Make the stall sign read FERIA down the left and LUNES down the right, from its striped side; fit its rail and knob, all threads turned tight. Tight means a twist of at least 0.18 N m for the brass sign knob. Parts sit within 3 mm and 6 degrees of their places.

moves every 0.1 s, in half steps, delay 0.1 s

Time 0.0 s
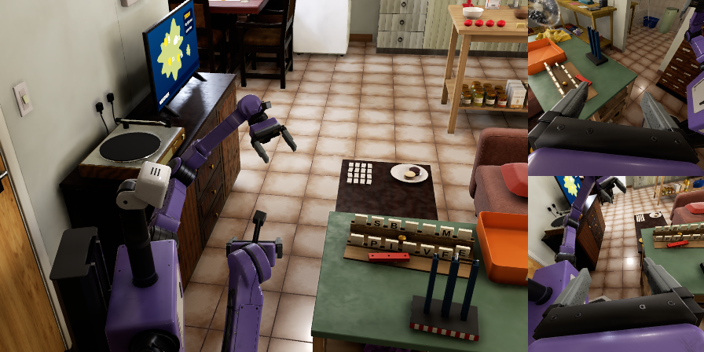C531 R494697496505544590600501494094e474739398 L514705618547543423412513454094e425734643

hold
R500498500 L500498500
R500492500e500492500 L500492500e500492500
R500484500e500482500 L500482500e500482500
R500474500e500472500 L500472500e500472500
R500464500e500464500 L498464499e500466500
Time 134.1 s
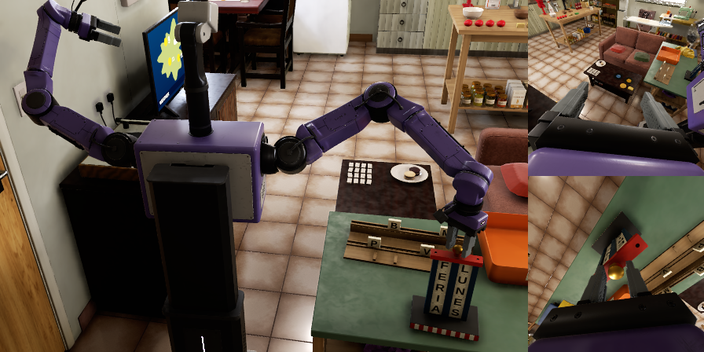C531 R625724514500600501426500567036e582646583 L380626693586543525522513403094e333655614

R500500500500378500500
R500500500500378500500
R500500500500376500500
R498498499500376500500e498496501
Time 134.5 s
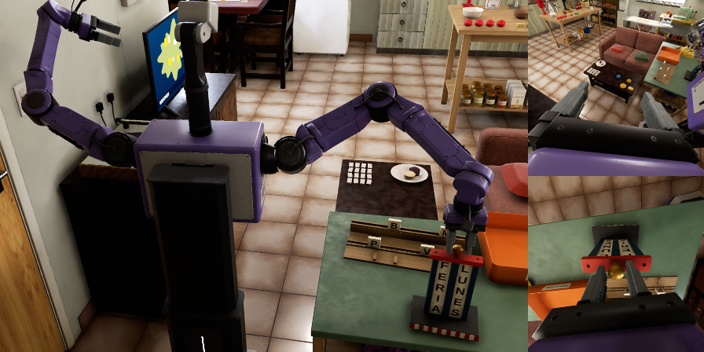C531 R625724514500600500400500505036e582646582 L380626693586543525522513403094e333655614

R498498499501378498500
R500500500501402498500
R500500500500442500500
R500500500
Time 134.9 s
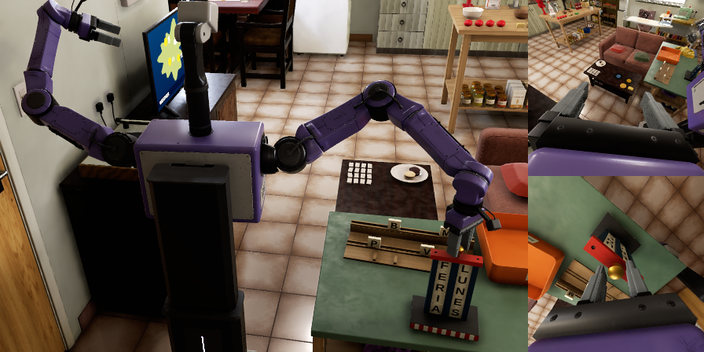C531 R625724514500600500422500437036e582645582 L380626693587543525522513403094e333655614

hold
hold
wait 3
R500502500
hold
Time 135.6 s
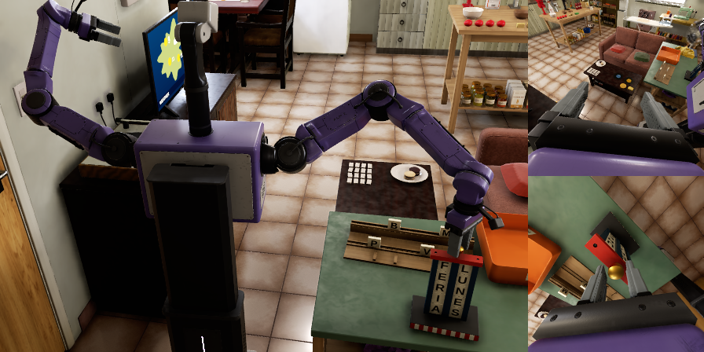C531 R625724514499600500423500436036e582645582 L380626693587543525522513403094e333655614

hold
hold
R498500499500500500489
hold
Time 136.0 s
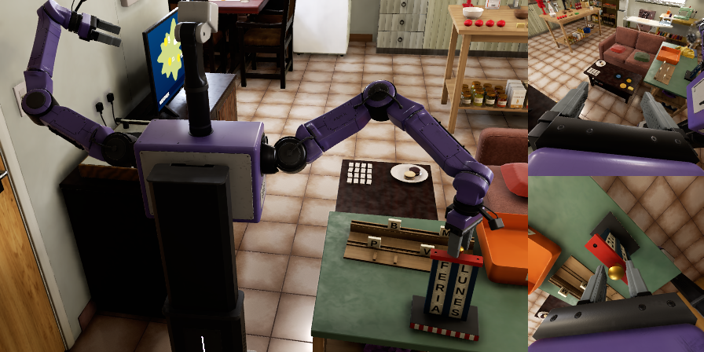C531 R625724514499600500423500436026e582645582 L380626693586543525522513403094e333655614

hold
hold
R500500500500508500500
R500500500500544500500
R500500500500584500500e503506505
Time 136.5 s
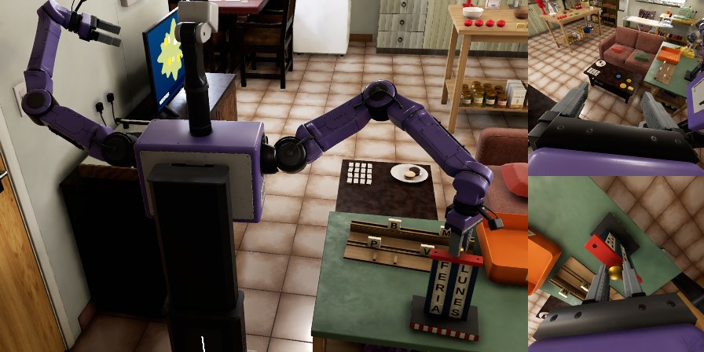C531 R625724514499600500418500443026e582645582 L380626693586543525522513403094e333655614

R500500500500612500500
R500500500498620499500
R500500500498622499500e501506504
R500500500500624500500
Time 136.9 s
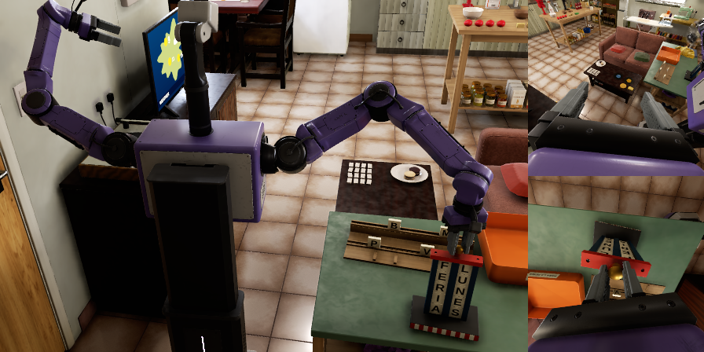C531 R625724514500600500401500512026e582646583 L380626693586543525522513403094e333655614

R500500500500624500500
R500498500500622500500e503506503
R500498500500622500500
R500498500500622500500
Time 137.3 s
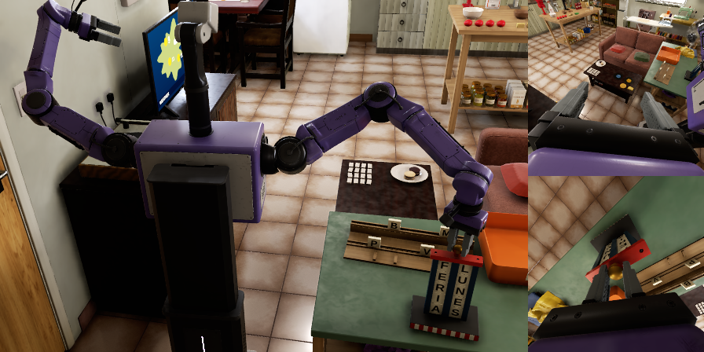C531 R625724514500600500438500579026e582647583 L380626693586543525522513403094e334655614

R500498500500624500500
R498498499500622500500e503506503
R498498499500622500500
R498498499500622500500
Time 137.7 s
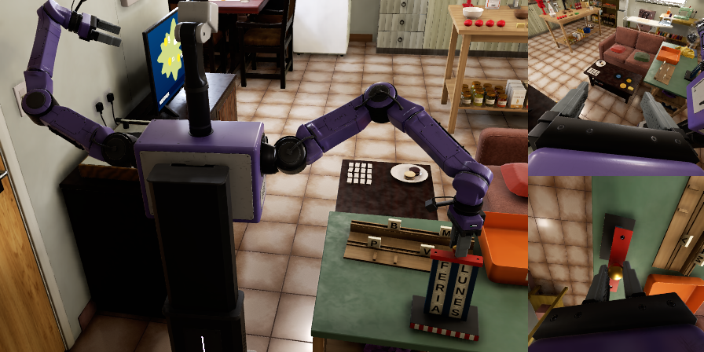C531 R625724514500600500512500599026e583648584 L380626693586543525522513403094e333655614

R498498499500624500500
R498498499500624500500e502506501
R498498499500622500500
R498498499500622500500
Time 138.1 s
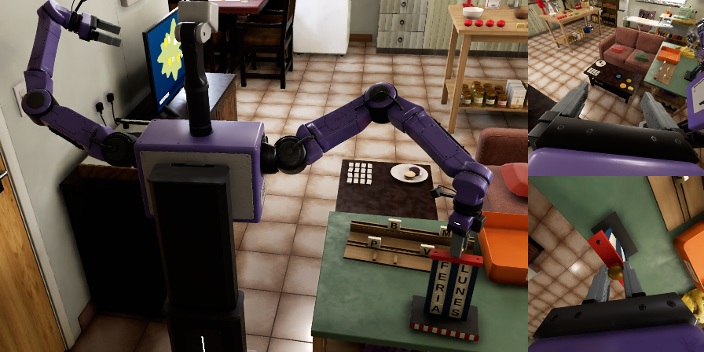C531 R625724514500600500579500562026e583648584 L380626693586543525522513403094e333655614

R500498500500622500500
R500498500500624500500e501504502
R500498500500624500500
R498498499500622500500
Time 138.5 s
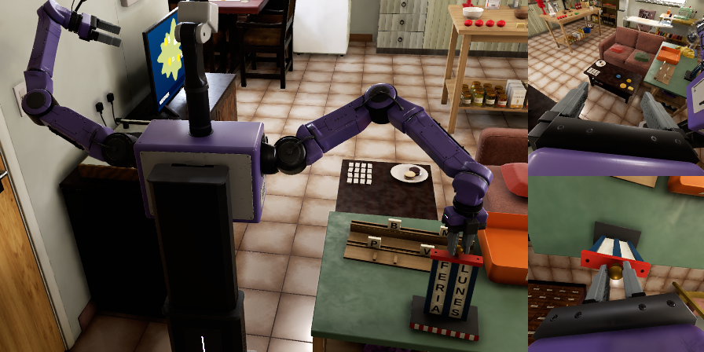C531 R625724514500600500599500488026e583649584 L380626693586543525522513403094e334655614

R500498500500622500500
R500498500500622500500e501504502
R500498500500624500500
R500498500500622500500
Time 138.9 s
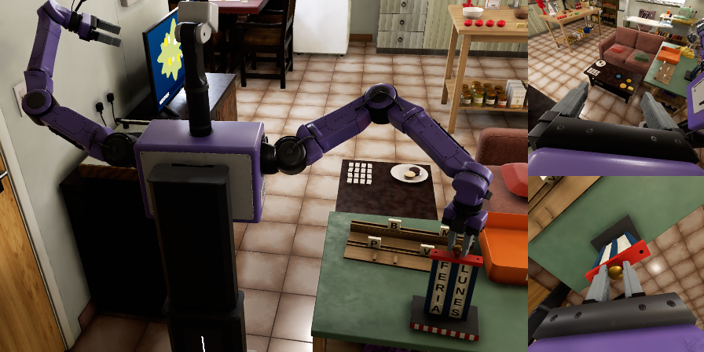C531 R625725514500600500562500422026e583649584 L380626693586543525522513403094e334655614

R500498500500622500500
R500498500500622500500e501504502
R500498500500624500500
R500498500500616500500
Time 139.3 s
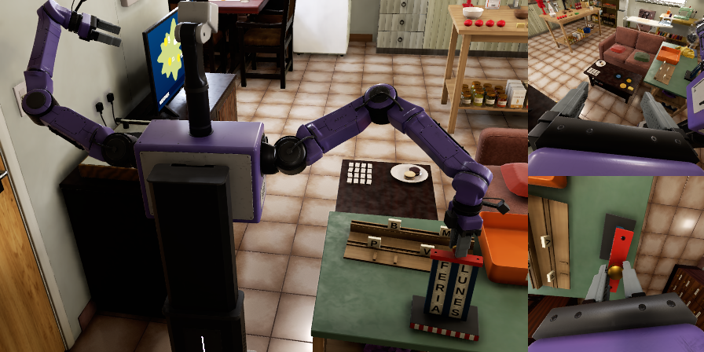C531 R625725514500600500489500401026e583649584 L380626693586543525522513403094e334655614

R500498500500580500500
hold
hold
hold
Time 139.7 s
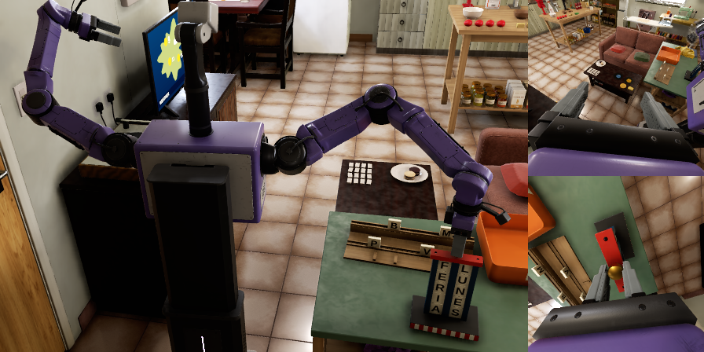C531 R625725514500600500456500410026e583649584 L380626693586543525522513403094e334655614

R500498500500500500500
hold
R500498500500500500510
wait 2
R498500499
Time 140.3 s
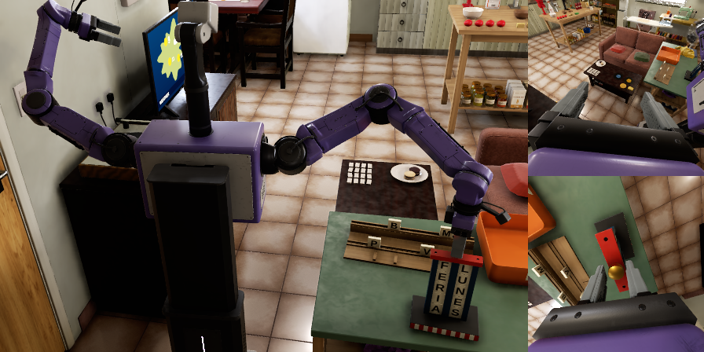C531 R625724514500600500456500410036e583649584 L380626693587543525522513403094e334655614

R498500499500476500500
R498502499500436500500e502504501
R500502500500398500500
R500502500500382500500
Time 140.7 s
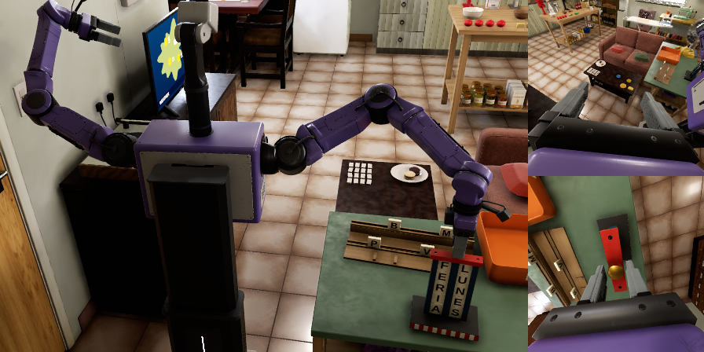C531 R624724514500600500487500401036e583649584 L380626693587543525522513403094e334655614

R500500500500378500500e502502501
R500500500500378500500
R500500500500376500500
R500500500500376500500
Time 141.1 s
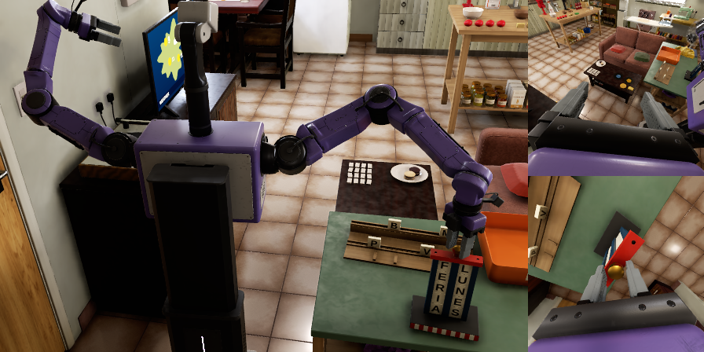C531 R624725514500600500561500421036e583649584 L380626693586543525522513403094e333655614

R501500498500376500500e501500498
R501500498500378500500
R500500500500378500500
R500500500500378500500e500500500
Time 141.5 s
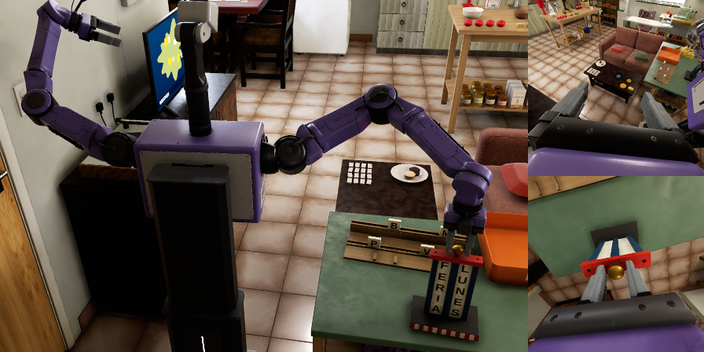C531 R625725514500600500599500487036e583648584 L380626693586543525522513403094e333655614

R500500500500378500500
R500500500500378500500
R500500500500376500500e500500500
R500500500500376500500
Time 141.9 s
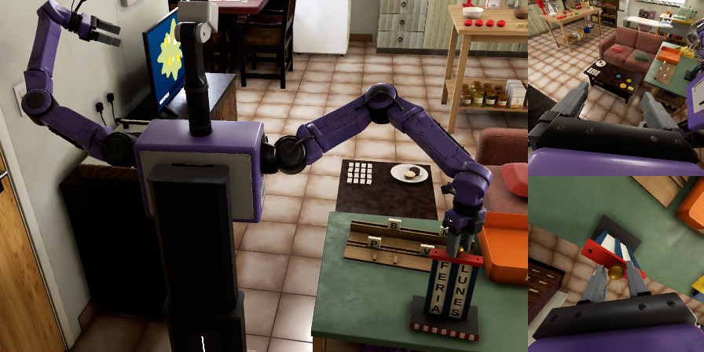C531 R625725514500600500580500561036e583648584 L380626693587543525522513403094e333655614

R500500500500378500500
R500500500500378500500
R500500500500378500500e500500500
R500500500500376500500
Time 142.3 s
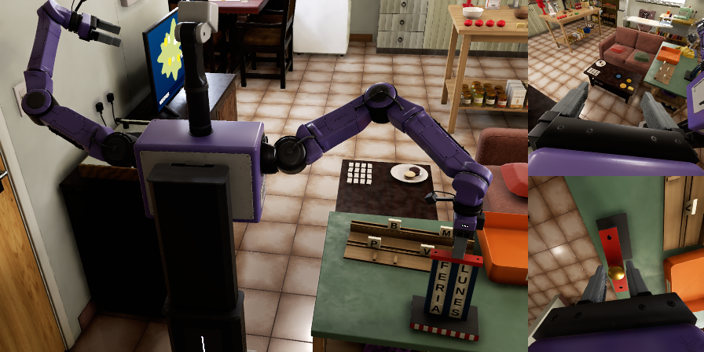C531 R625725514500600500523500597036e583648583 L380626693586543525522513403094e333655614

R500500500500376500500
R500500500500378500500
R500498500500378500500e499500502
R500498500500378500500
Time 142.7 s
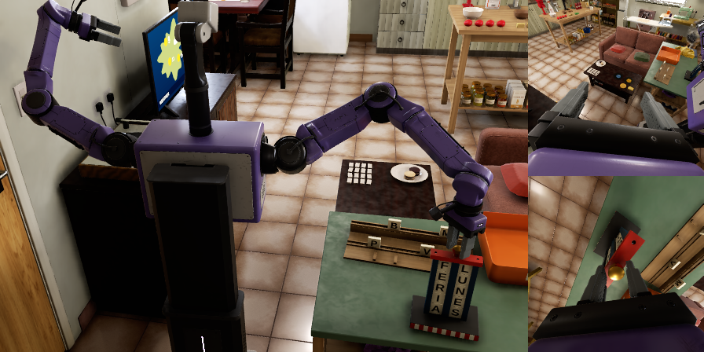C531 R625725514500600500440500580036e582647583 L380626693586543525522513403094e333655614

R500500500500376500500
R498502501500376500500
R498500499500378500500e498498501
R500498500500378500500
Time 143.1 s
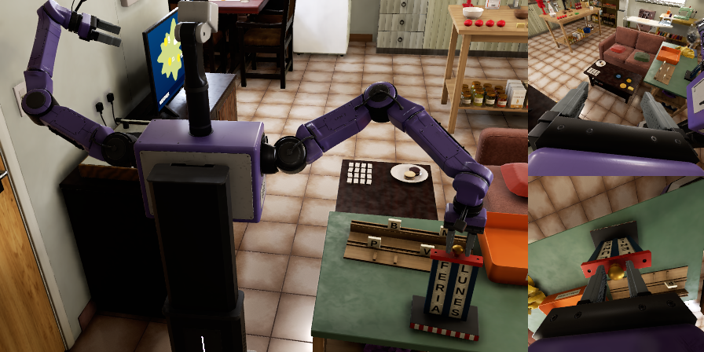C531 R624725514500600500401500514036e582646582 L380626693587543525522513403094e333655614

R500498500500378500500
R500500500501376498500e498496499
R500500500501400498500
R500500500500442500500
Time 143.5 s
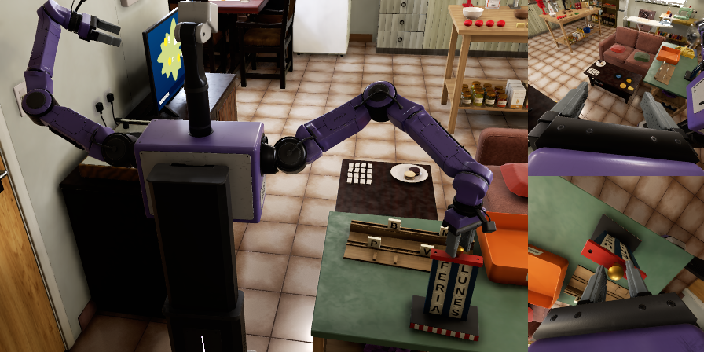C531 R624725514500600500414500449036e582646582 L380626693587543525522513403094e334655614

hold
R500500500
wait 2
R500500500501500498489
hold
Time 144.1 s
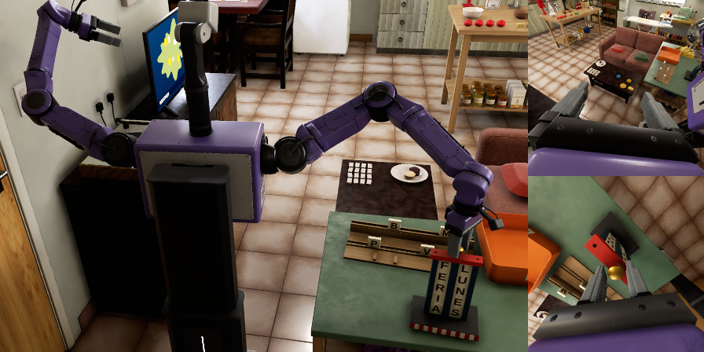C531 R625725514499600500424500435036e582646582 L380626693587543525522513403094e334655614

hold
hold
R500500500500524500500
R500500500500566500500
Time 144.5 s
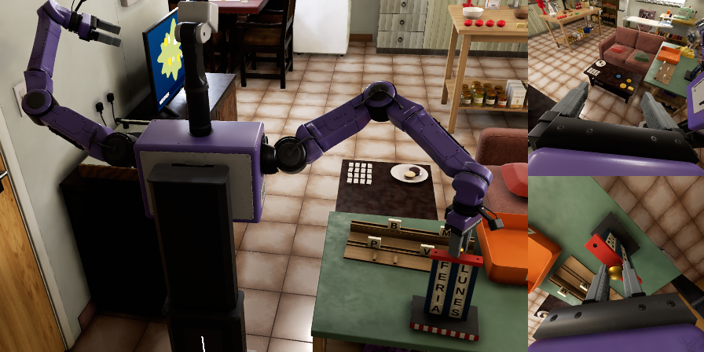C531 R625725514500600500423500436026e582646582 L380626693586543525522513403094e334655614

R500500500500602500500
R500502500499618502500e503508503
R500502500499622502500
R500502500500622500500
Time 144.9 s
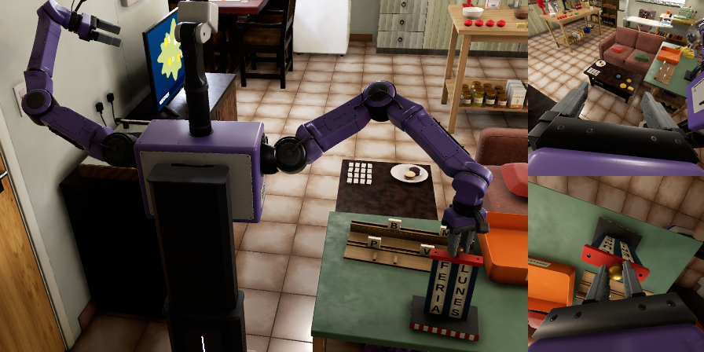C531 R625725514500600500400500492026e582647583 L380626693587543525522513403094e334655614

R500504500500624500500e503506503
R500504500500624500500
R500502500499624502500
R498502499500622500500e502504501
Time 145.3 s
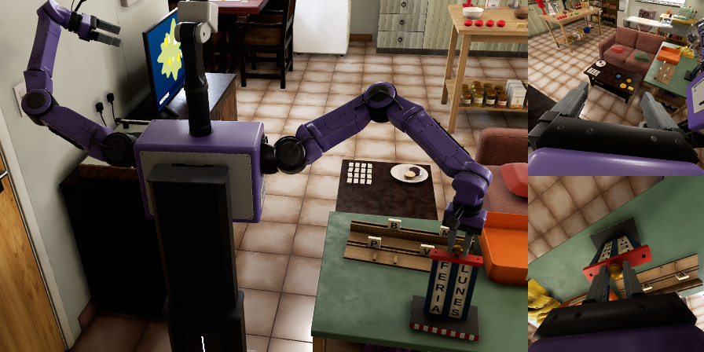C531 R625725514500600500424500565026e582647583 L380626693587543525522513403094e333655614

R498502499500622500500
R498502499500622500500
R498502499500624500500e504508501
R498502499500624500500
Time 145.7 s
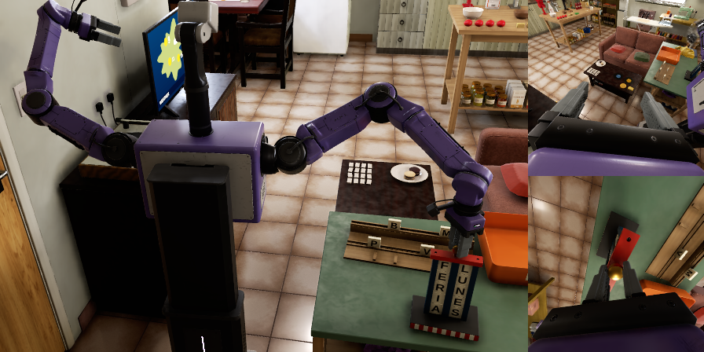C531 R625725514500600500492500600026e582647583 L380626693586543525522513403094e333655614

R498502499502622501500
R498502499502622501500
R498502499500622500500e504506501
R498502499499624502500
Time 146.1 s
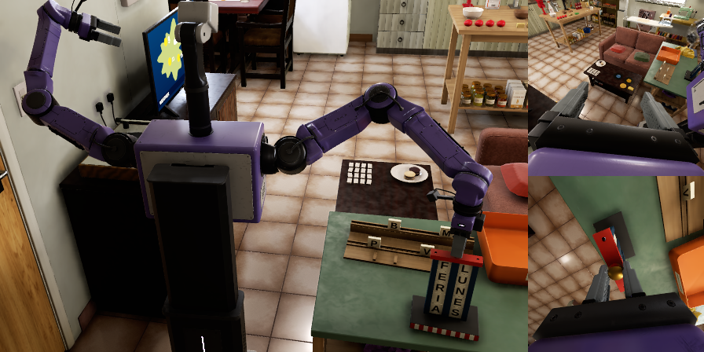C531 R625725514500600500565500576026e583648584 L380626693586543525522513403094e334655614

R498502499499624502500
R500502500500624500500
R500502500500622500500e501506502
R500502500500622500500
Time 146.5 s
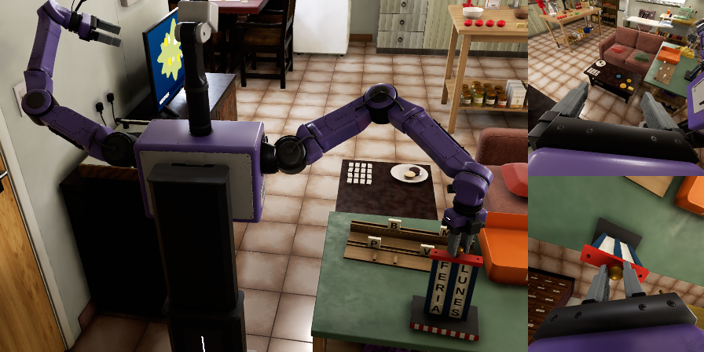C531 R625725514500600500600500508027e583648584 L380626693586543525522513403094e333655614

R499502498500624500500
R498500499500624500500
R498500499500624500500e501504502
R500500500500624500500
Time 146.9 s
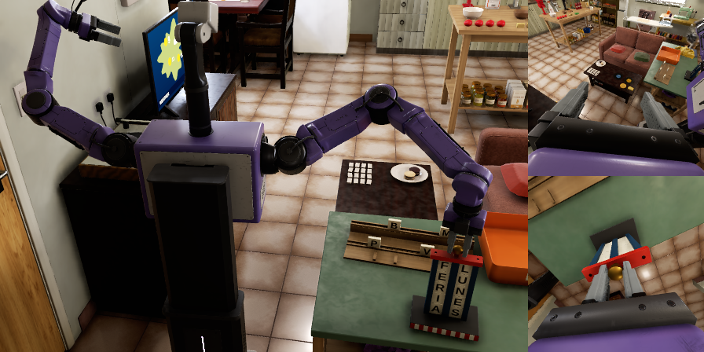C531 R625725514500600500577500436027e583649584 L380626693586543525522513403094e334655614

R500500500500624500500
R500500500500624500500
R500500500500624500500e501504502
R500500500499624502500
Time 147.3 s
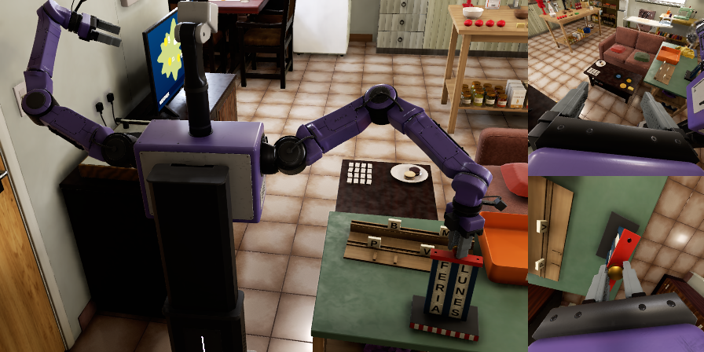C531 R624725514500600500509500400027e583649584 L380626693587543525522513403094e334655614

R500500500499600502500
R500500500500560500500
R500500500
hold
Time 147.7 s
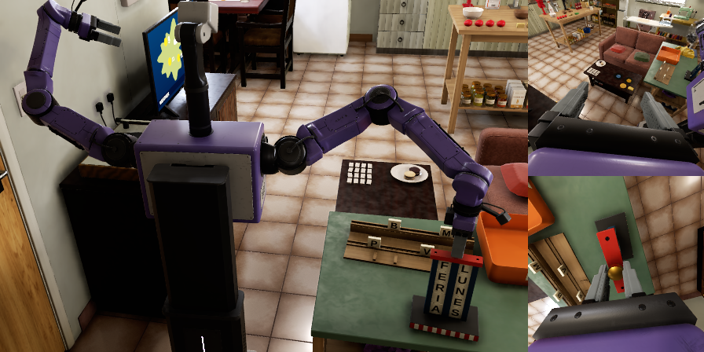C531 R625725514500600500458500409027e583649584 L380626693587543525522513403094e334655614

hold
R500500500500500500509
hold
hold
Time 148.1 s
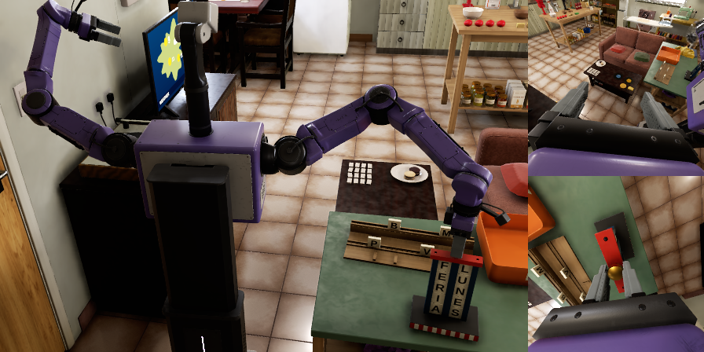C531 R624725514500600500455500410035e583649584 L380626693587543525522513403094e334655614

hold
R500500500500492500500
R500498500500454500500
R500498500500412500500e502502501
R500498500500384500500
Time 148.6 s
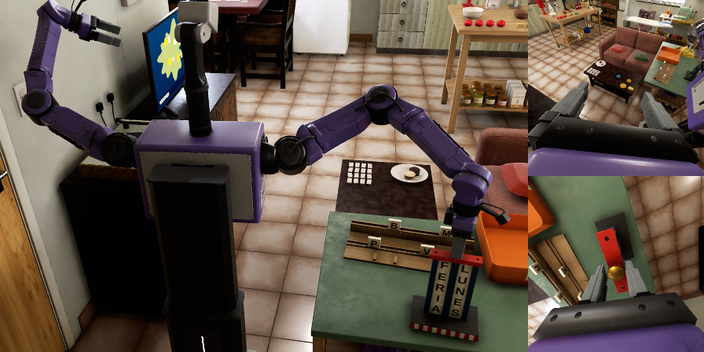C531 R624725514500600500463500407035e583649584 L380626693587543525522513403094e334655614

R500500500500374500500
R500500500500372500500e501500498
R501500498500380500500
R501500498500418500500
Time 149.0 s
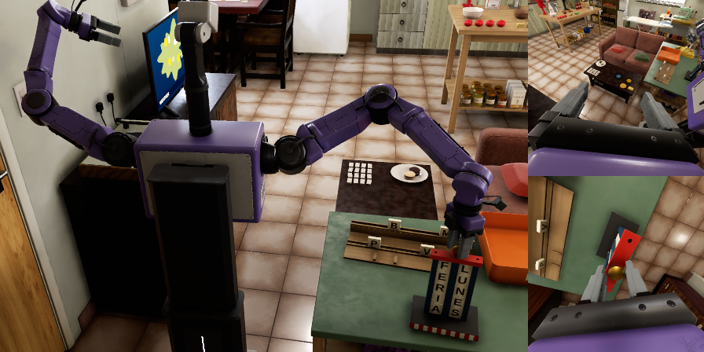C531 R625725514500600500547500412035e583649584 L380626693586543525522513403094e333655614

R500500500500460500500
hold
hold
hold
